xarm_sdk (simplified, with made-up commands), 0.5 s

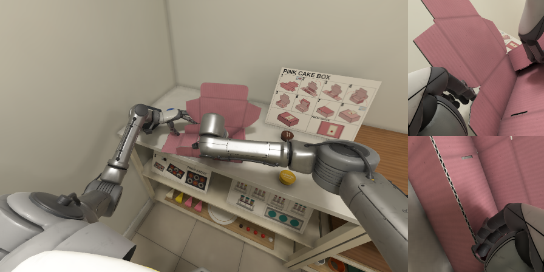R 588 137 889, 1 -50 -87, 85 45 -26, 41, tips 14 22 134, 25 78 135, 7 80 136, -12 74 131. L 652 378 906, 35 -39 -85, -62 59 -53, 95, tips 10 1 134, 25 -106 136, 7 -113 135, -12 -113 131. Base. Head 25 43. Camera 128 37 1435, 66 30 -69, 42 -91 0
right.set_servo_cartesian([587.6, 137.3, 889.2, -163.6, 25.4, 125.2])
right.set_gripper_position(337)
right.move_thumb(13.8, 21.7, 133.9)
right.move_index(24.6, 78.3, 135.1)
right.move_middle(6.5, 79.7, 135.6)
right.move_ring(-11.6, 74.3, 130.8)
left.set_servo_cartesian([651.9, 377.9, 905.9, -148.3, -2.1, -135.0])
left.set_gripper_position(776)
left.move_thumb(10.1, 1.1, 134.2)
left.move_index(24.6, -106.4, 136.5)
left.move_middle(6.5, -113.0, 135.3)
left.move_ring(-11.8, -113.1, 131.3)
base.move(0.0, 0.0, 0.0)
head.move(24.5, 43.2)

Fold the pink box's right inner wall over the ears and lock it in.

right.set_servo_cartesian([592.2, 126.6, 890.3, -164.4, 17.4, 123.0])
right.set_gripper_position(328)
right.move_thumb(14.0, 23.6, 133.7)
right.move_index(25.3, 78.5, 135.6)
right.move_middle(6.6, 79.6, 135.6)
right.move_ring(-11.7, 74.3, 130.9)
left.set_servo_cartesian([653.1, 375.7, 897.3, -146.9, -2.5, -135.3])
left.set_gripper_position(810)
left.move_thumb(9.5, 5.2, 134.1)
left.move_index(25.6, -105.3, 136.2)
left.move_middle(6.5, -113.2, 135.3)
left.move_ring(-11.4, -113.2, 131.3)
base.move(0.0, -0.1, 0.0)
head.move(24.4, 43.2)
